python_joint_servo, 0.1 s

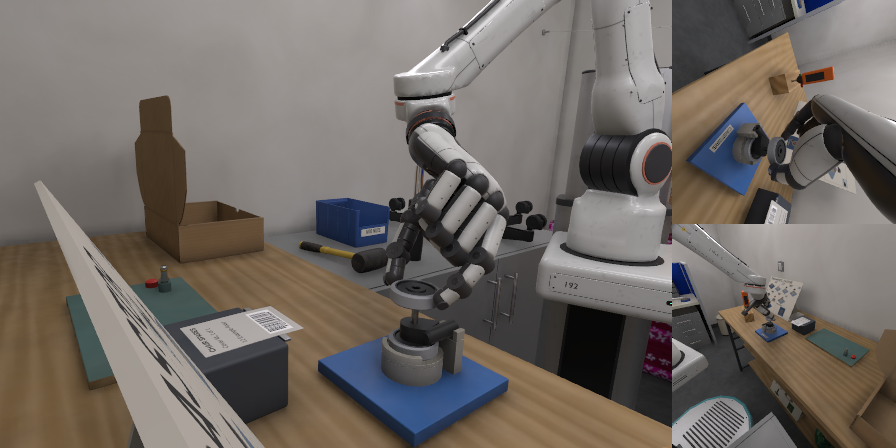R joints 39 10 122 -99 -59 30, 566 -200 128, 53 -22 -82, 36 93 -2, 33, tips 20 29 176, 22 102 178, 9 64 89, -15 61 79, -31 60 72. Torso joints 521. Base. Camera 1014 -46 291, -84 -51 -21, -52 85 3
arm.servo_j([0.681, 0.183, 2.121, -1.721, -1.032, 0.526])
arm.gripper.move(0.033)
arm.move_thumb(0.020, 0.029, 0.176)
arm.move_index(0.022, 0.102, 0.178)
arm.move_middle(0.009, 0.064, 0.089)
arm.move_ring(-0.015, 0.061, 0.079)
arm.move_little(-0.031, 0.060, 0.072)
torso.move(0.521)
base.move(0.000, 0.000, 0.000)

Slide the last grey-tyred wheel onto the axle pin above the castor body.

arm.servo_j([0.683, 0.187, 2.118, -1.722, -1.039, 0.527])
arm.gripper.move(0.018)
arm.move_thumb(0.021, 0.041, 0.174)
arm.move_index(0.022, 0.090, 0.176)
arm.move_ring(-0.015, 0.062, 0.079)
